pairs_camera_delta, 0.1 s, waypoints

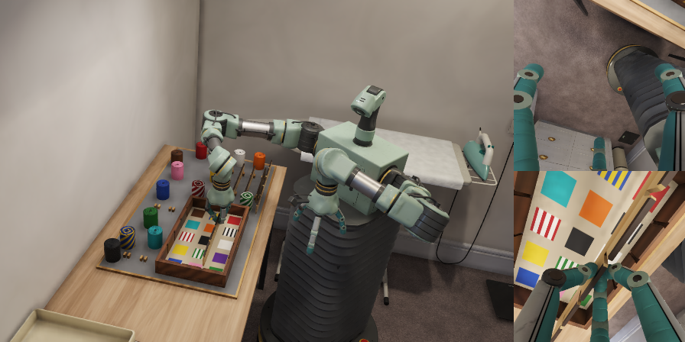R -134 172 1713, -9 81 58, 98 19 -11, 0, tips 0 -10 146, 5 4 146, -5 4 145. L 173 177 1397, -10 84 54, -66 -46 59, 142, tips 0 82 147, 71 -41 147, -71 -41 147. Base. Camera 2014, 10 -83 -54

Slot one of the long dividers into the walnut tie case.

R: position x=-2 y=+8 z=+7 rotation rx=-1.6 ry=-0.8 rz=+0.9 grip=+33 thumb thumb_x=+0 thumb_y=+27 thumb_z=-18 index index_x=-30 index_y=-19 index_z=-29 middle middle_x=+30 middle_y=-19 middle_z=-28 | L: position x=+0 y=+0 z=+0 rotation rx=+0.0 ry=+0.0 rz=+0.1 | base forward=+0 left=+0 turn_left=+0.0
